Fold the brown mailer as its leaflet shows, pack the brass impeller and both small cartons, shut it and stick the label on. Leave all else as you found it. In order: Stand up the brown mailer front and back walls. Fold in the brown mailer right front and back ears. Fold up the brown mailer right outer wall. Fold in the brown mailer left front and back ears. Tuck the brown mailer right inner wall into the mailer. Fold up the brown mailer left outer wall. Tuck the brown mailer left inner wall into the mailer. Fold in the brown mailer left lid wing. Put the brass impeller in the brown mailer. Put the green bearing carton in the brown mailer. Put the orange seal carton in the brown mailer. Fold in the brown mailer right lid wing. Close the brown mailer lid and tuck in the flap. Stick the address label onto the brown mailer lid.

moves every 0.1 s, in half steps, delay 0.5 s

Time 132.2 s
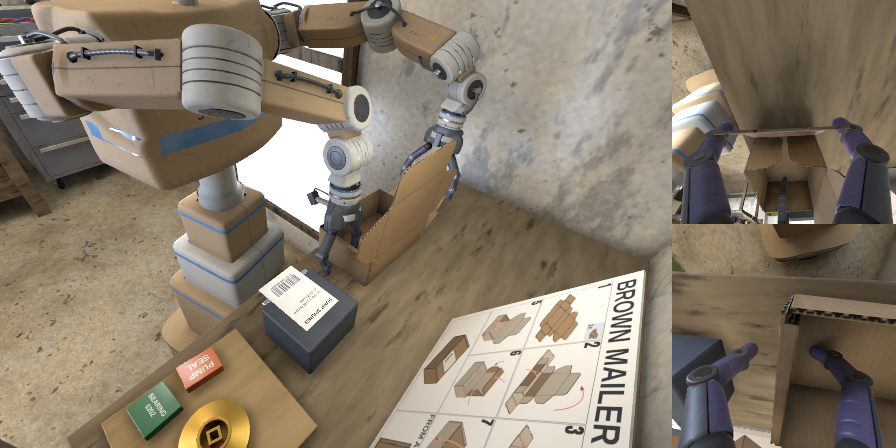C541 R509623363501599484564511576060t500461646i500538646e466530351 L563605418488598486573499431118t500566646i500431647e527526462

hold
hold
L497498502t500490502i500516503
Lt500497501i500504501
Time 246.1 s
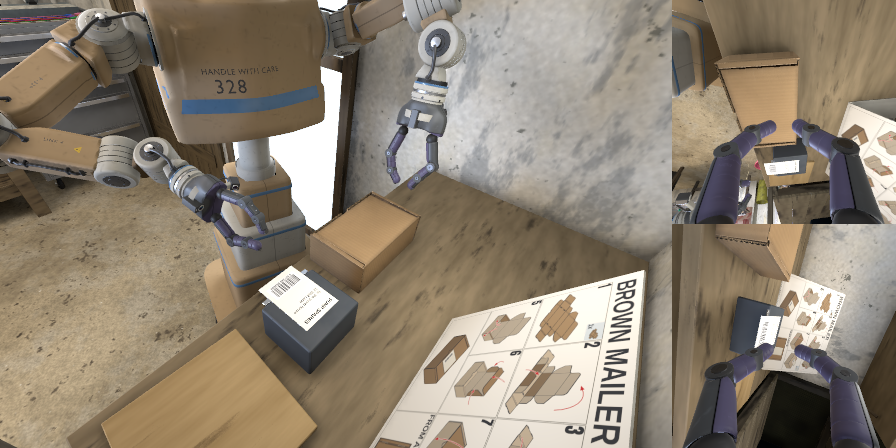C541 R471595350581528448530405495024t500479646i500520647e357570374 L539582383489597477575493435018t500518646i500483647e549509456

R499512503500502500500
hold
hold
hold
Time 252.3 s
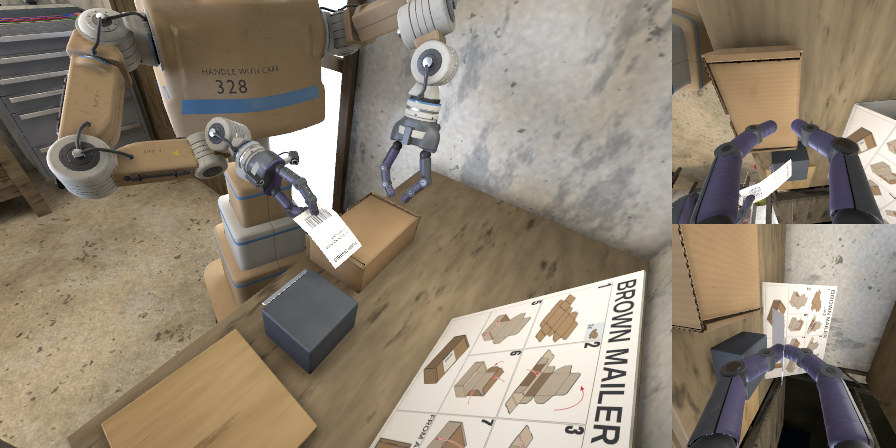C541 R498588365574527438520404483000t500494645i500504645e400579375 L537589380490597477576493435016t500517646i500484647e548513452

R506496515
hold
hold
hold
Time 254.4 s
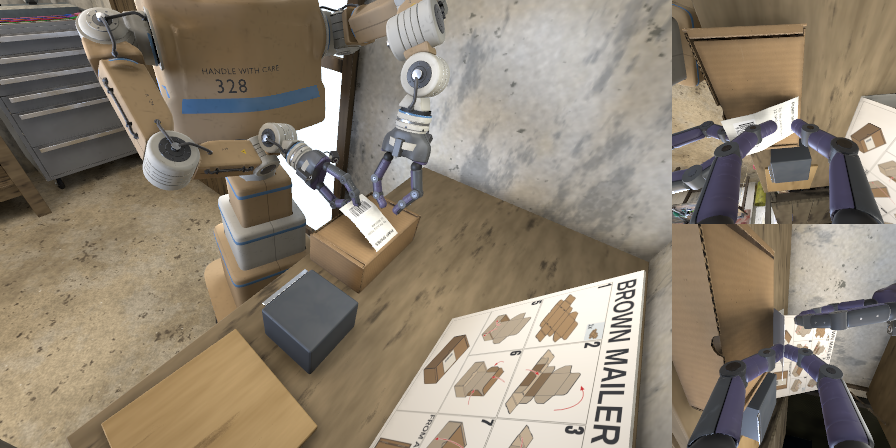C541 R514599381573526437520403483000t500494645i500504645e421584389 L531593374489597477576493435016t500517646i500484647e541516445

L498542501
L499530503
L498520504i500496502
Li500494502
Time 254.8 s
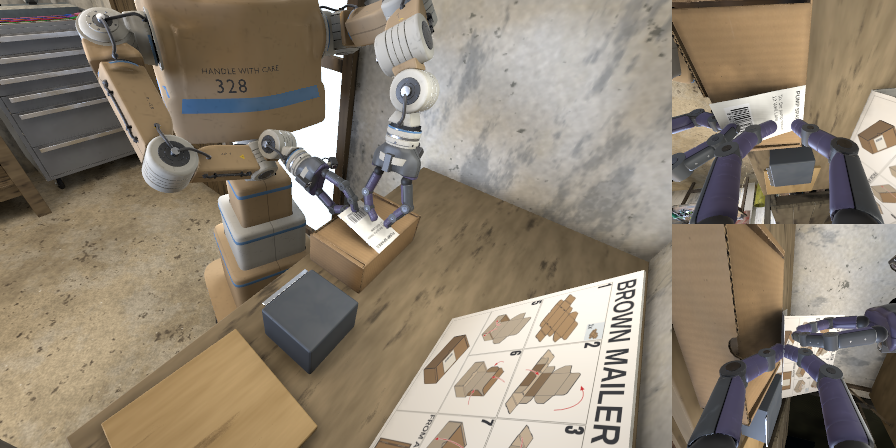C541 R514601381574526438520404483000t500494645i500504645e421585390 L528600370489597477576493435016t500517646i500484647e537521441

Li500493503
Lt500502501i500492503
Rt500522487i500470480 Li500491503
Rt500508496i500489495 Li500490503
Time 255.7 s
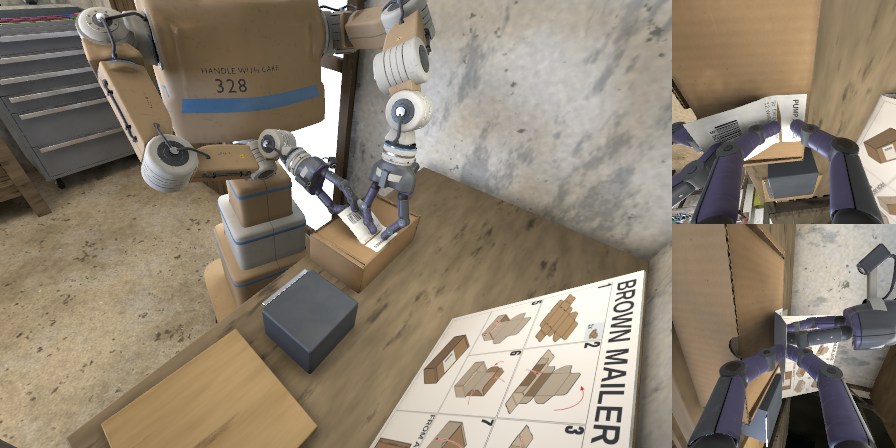C541 R514601381574526438520404483000t500494645i500505646e420585390 L528605369490597476576492435010t500515645i500489645e537525441

Rt500487501i500507500 Li500485505
Rt500489501 Lt500505502
Ri500501501 Li500484505
Rt500491502i500502501 Li500483505
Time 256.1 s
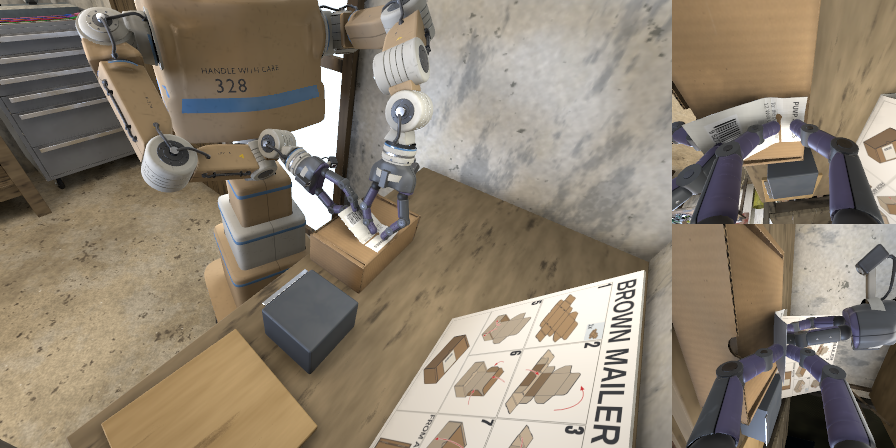C541 R514601381574526438520403483004t500489645i500510646e420585390 L528605369490597476576492435010t500515645i500488645e537525441

Lt500506503i500482506
Rt500492502
Rt500492502i500503501 Li500481506
Rt500493502 Lt500507502i500480505
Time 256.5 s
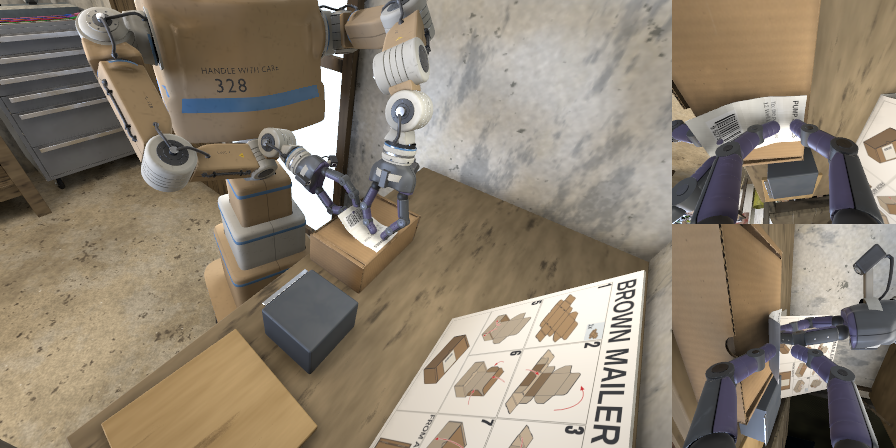C541 R514600381574526438520404483017t500482645i500516646e420585390 L528605369490597476576492435011t500515645i500488645e537525441

Rt500493502 Lt500507502i500480505
Li500479505
Rt500494502e504492495 Lt500508502
Ri500503502e514464480 Li500478506
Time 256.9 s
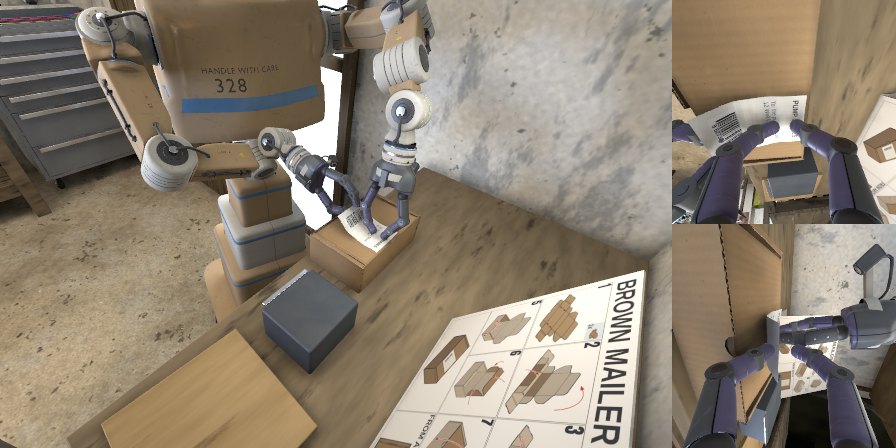C541 R514600381574527438520404482019t500481645i500516646e420585389 L528605369490597476576492435011t500515646i500487646e537525441

Re521440469 Li500477505
Ri500503502e522430471 Lt500506502i500477506
Re518434476 Li500476506
Rt500495502i500504501e511444480
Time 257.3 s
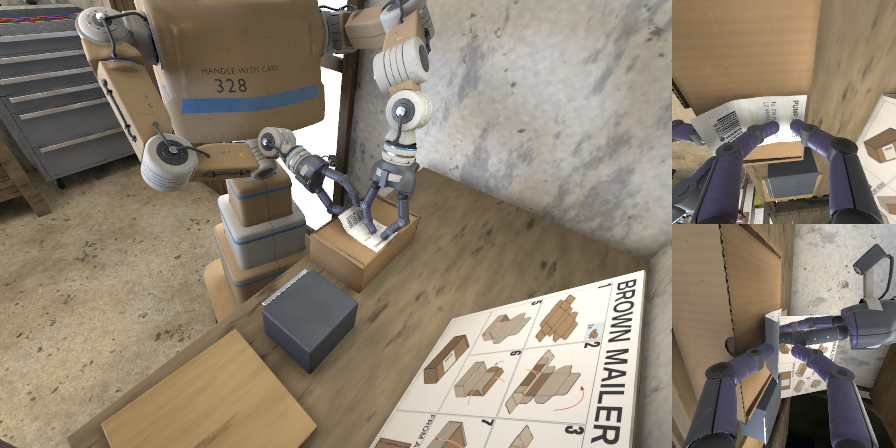C541 R514600381574526438520404483019t500480646i500516646e421584389 L528605369490597476576492435013t500516646i500487646e537525440

Rt500495501e506454483 Li500476506
Re500460484 Lt500504502i500475506
Re499468487
Ri500503500e498472489 Li500474505
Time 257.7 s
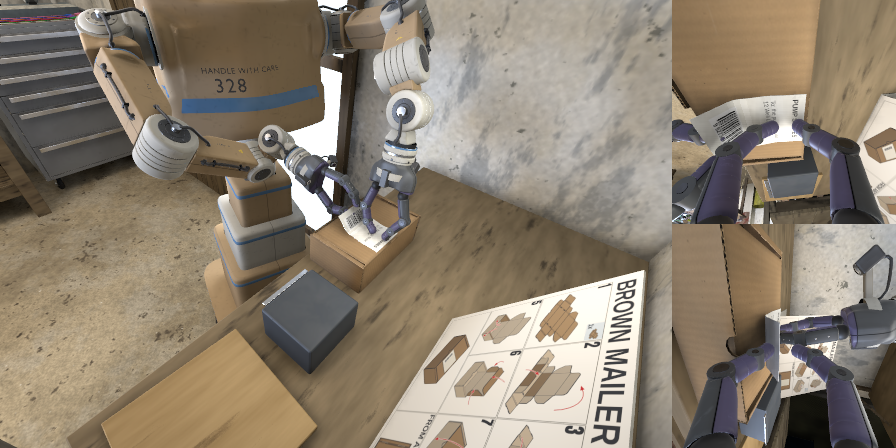C541 R514600381574526438519403483019t500481646i500516647e426569383 L528605369489597476576492435015t500518646i500486646e537525440

Re498476492 Lt500504501i500474505
Re499480494
Re500484496 Lt500503501i500474505
hold
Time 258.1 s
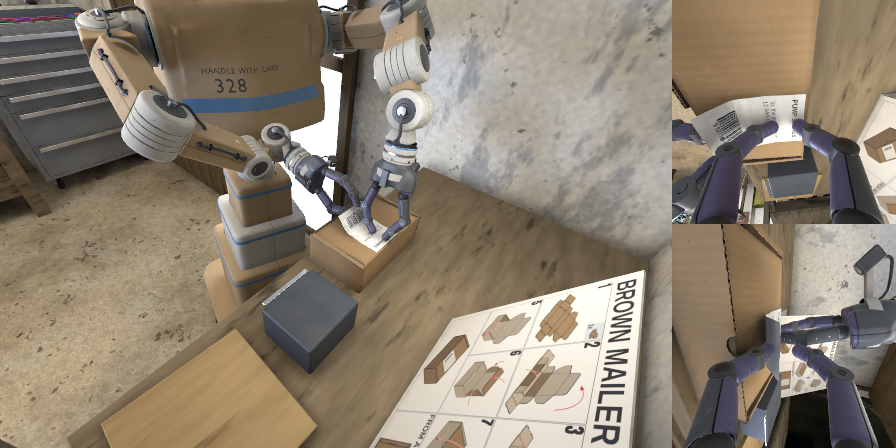C541 R514600381574526437520403483019t500481646i500517647e427559379 L528605369490597476576492435015t500518647i500486646e537525441

Ri500502501e507486500
Li500474505
R495502503e510488506 Lt500502500
R483500515i500501500
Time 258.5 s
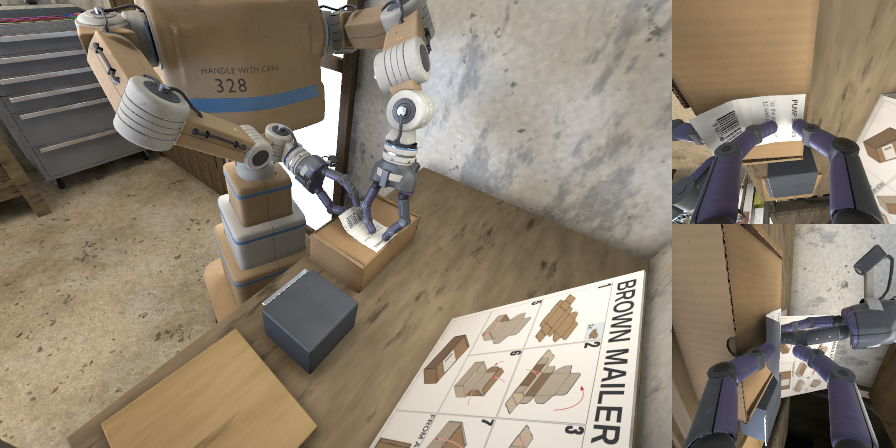C541 R514600381574526438520403483020t500481646i500518647e427554378 L528605369489597476576492435017t500518647i500485646e537525441

R470498524 Li500474505
R463496528t500498499i500498499
R459490521t500504499 Lt500499500i500488504
R450482501t500506499 Lt500493498i500504499
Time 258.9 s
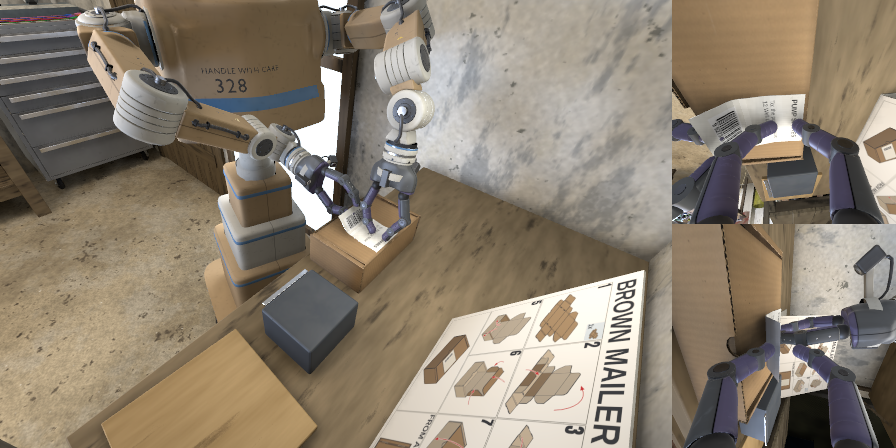C541 R514600381574526438520403483021t500481646i500519647e428551378 L528605369489597476576492435017t500518647i500484646e537525441

R439474478i500499500 Lt500488496i500513496
R429466458 Lt500486494i500517493
R433466456t500501500 Lt500488495i500517493
R460478475e460478479 Lt500495499i500507498
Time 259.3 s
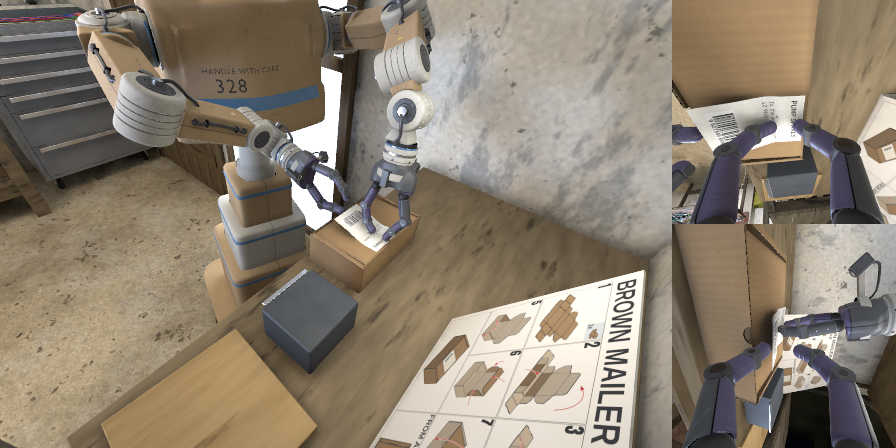C541 R506599386574526438520404483025t500477647i500518647e425553377 L528605369489597476576492435018t500519646i500484646e537525441

Re484500496 Lt500510505i500488505
Lt500511506
R500498500 Lt500512506
L497506506t500516505i500486504
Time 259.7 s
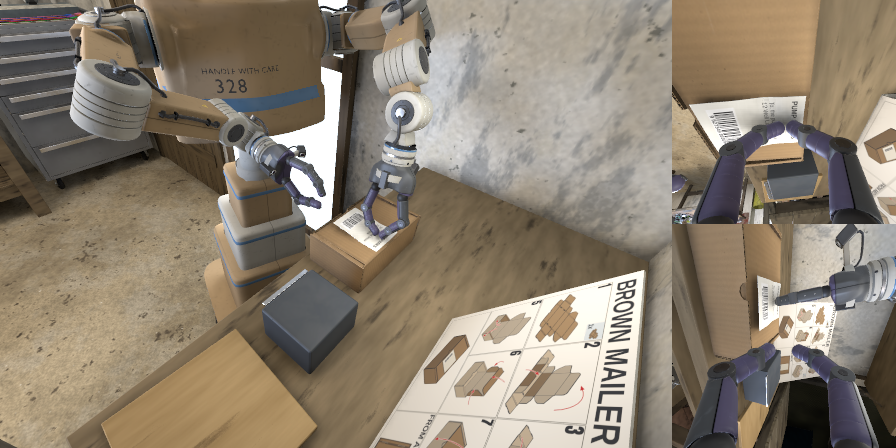C541 R492593379574526438520404483019t500482646i500517646e414544369 L528606369490597476576492435000t500509642i500496642e538525441

L495492507t500517505i500485504
L489480513t500517504i500485503
L469480530i500489502
L455488545t500496499i500499500
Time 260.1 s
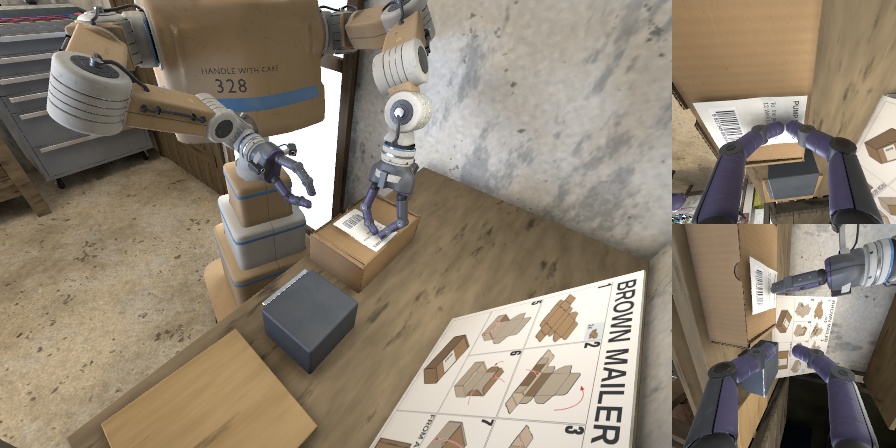C541 R491592378574526438520403483018t500482646i500517646e412544369 L528605369490597476576492435003t500511644i500491644e538525441

L457500541t500492498i500504499
L470512529t500492498i500506499
L486522515
L494524506
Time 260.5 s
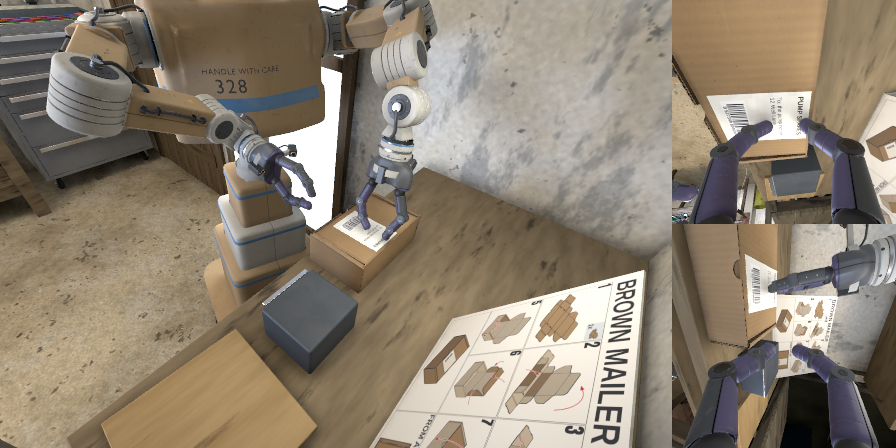C541 R491593377574526438520404483018t500482646i500517646e412544369 L524603372490597477576493435036t500528648i500476647e540522442

L499514503
Lt500499500
Lt500495499i500503500
Lt500491497i500510497
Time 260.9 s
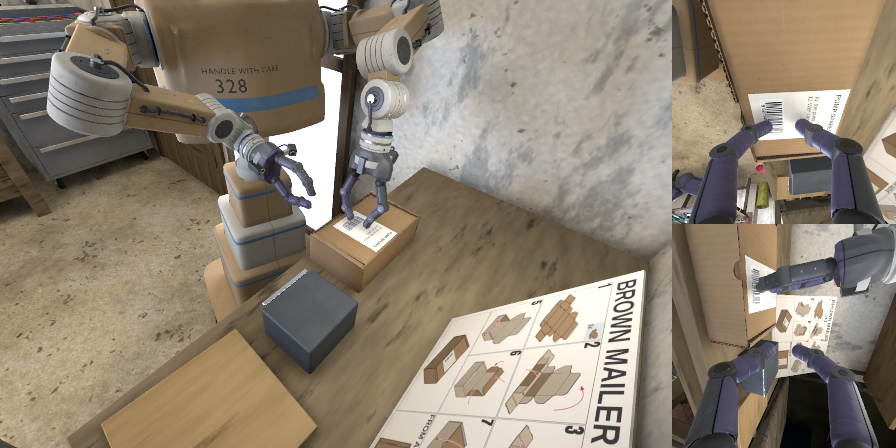C541 R491592378574526438520403483018t500482646i500517646e412544369 L517605378490597477576493435023t500520646i500481646e543522444

R500496500t500493500i500507500 L501508502t500489496i500512496
R500488500t500487500i500513500 L502484503t500497498i500505498
R499480503 L502454511t500509501i500489502
R497476506 L512436521t500518503i500480504e507458519
R499476505 L524438533i500482503
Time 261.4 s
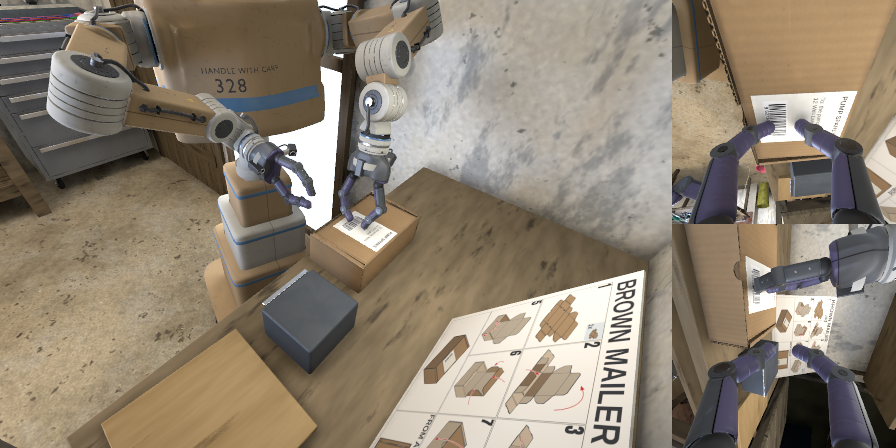C541 R491592378574526438520403483018t500482646i500517646e412544369 L517605378489597476576493435022t500520646i500482645e543523444

R500478504 L540444544501500497500i500489502
R501476502 L554448557
R499476503 L558450563502500496500
R499478503 L557448566502500496500
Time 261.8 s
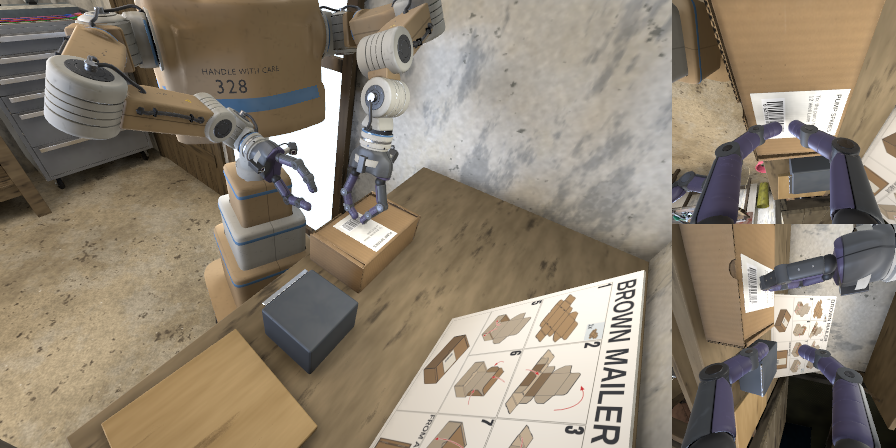C541 R491590377573526438520404483041t500470646i500528647e409547367 L518600379490597477576493435017t500519644i500485644e544517447

L557450566502500496500
L554456561502500496500
L531474537
R498496501
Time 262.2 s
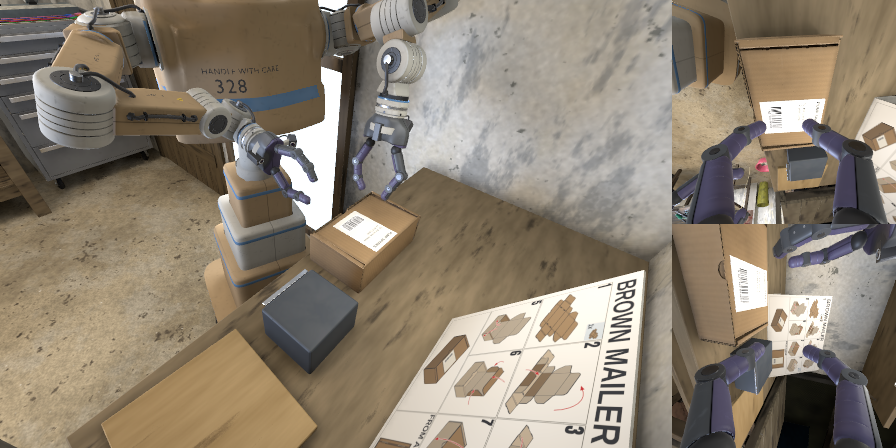C541 R491586377573527438520404482044t500469646i500530647e405550367 L528588389491597476576491435043t500530646i500471647e553510459

L498496501
hold
hold
hold
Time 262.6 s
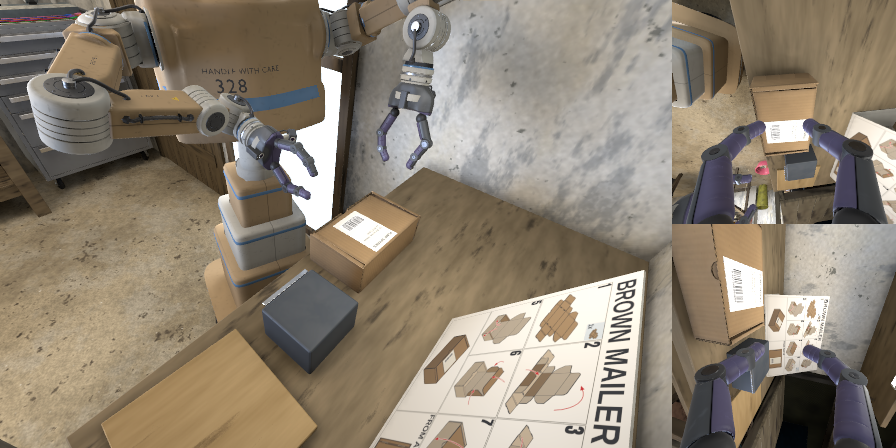C541 R491584378574526438520404483044t500469646i500530647e404551366 L540578402494597477576489436043t500530646i500471647e560505471

R501498502
hold
hold
hold
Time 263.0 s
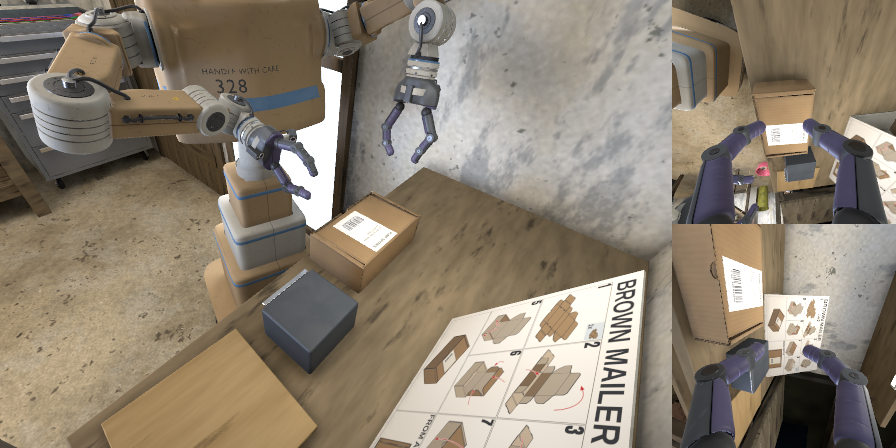C541 R491584378574526438520404483044t500469646i500530647e404551366 L540578403494597478576490435043t500530646i500471647e560505471

hold
hold
hold
hold
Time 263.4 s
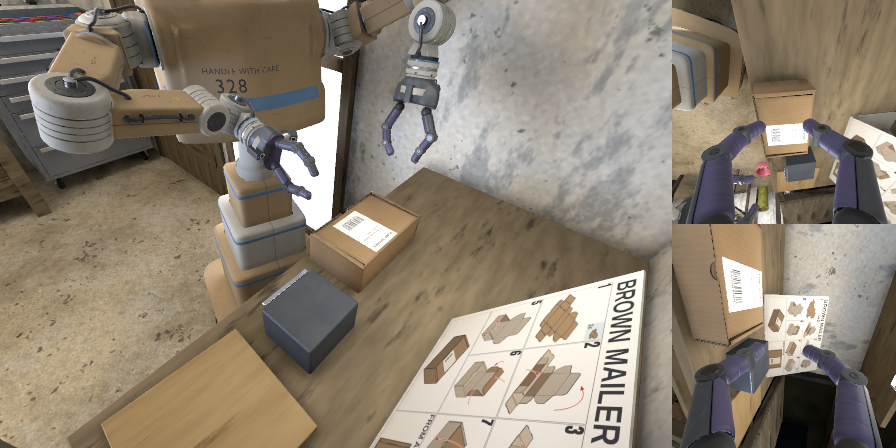C541 R491584378574526438520404483044t500469646i500530647e404551367 L540578403494597478576490435043t500530646i500471647e560505471

hold
hold
hold
hold
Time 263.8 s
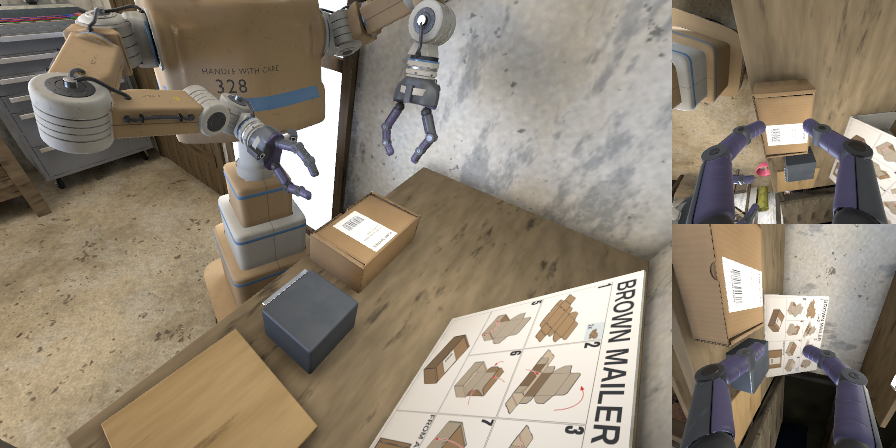C541 R491584378574526438520403483044t500469646i500530647e404551367 L540578403494597478576490435043t500530646i500471647e560505471

hold
hold
hold
hold
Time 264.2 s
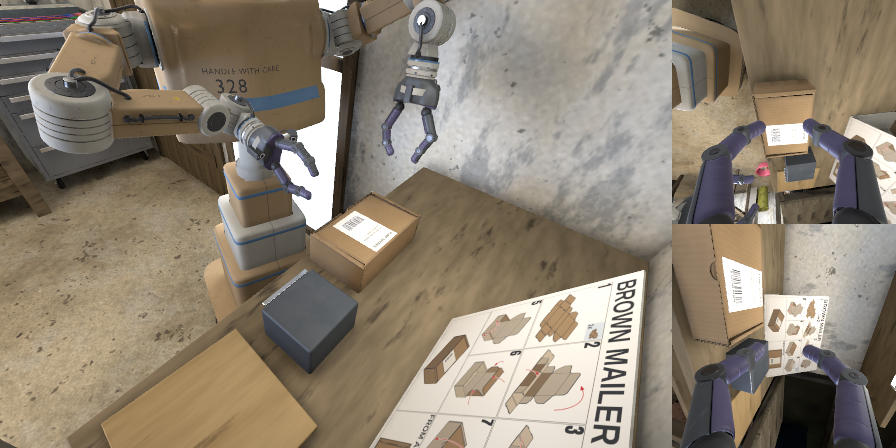C541 R491584378574526438520404483044t500469646i500530647e404551367 L540578403494597478576490435043t500530646i500471647e560505471

done
